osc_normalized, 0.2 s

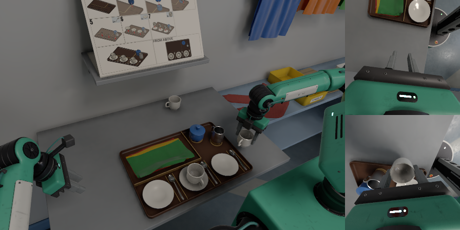R 431 -172 91, 0 0 -100, -95 -31 0, 62. L 443 487 156, 1 -49 -87, -100 0 -1, 30. Base. Camera 0 461 774, 65 -39 -65, -46 -88 8

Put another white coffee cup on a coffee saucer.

[-0.049, 0.081, 0.000, 0.007, -0.011, 0.215, -0.06, 0.000, 0.000, 0.000, 0.000, 0.000, 0.000, 0.46, 0.000, 0.000, 0.000]
